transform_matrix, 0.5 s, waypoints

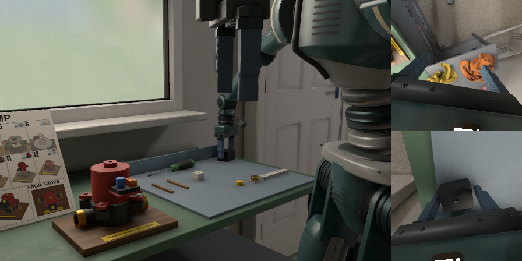R 139 -750 34, 0 0 -100, 65 76 0, 74. L 345 282 365, 0 0 -100, 0 100 0, 110. Base. Camera 451 739 393, -12 -98 -17, -99 13 0
right matrix: -0.763 0.647 0.004 0.139 0.647 0.763 0.003 -0.750 -0.001 0.005 -1.000 0.034; gripper: 0.074
left matrix: -1.000 -0.001 0.000 0.345 -0.001 1.000 0.000 0.282 0.000 0.000 -1.000 0.365; gripper: 0.110
base: 0.000 0.000 0.000

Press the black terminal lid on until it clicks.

right matrix: -0.757 0.653 0.004 0.138 0.653 0.757 0.002 -0.751 -0.002 0.005 -1.000 0.035; gripper: 0.051
left matrix: -1.000 0.000 0.000 0.345 0.000 1.000 0.000 0.282 0.000 0.000 -1.000 0.365
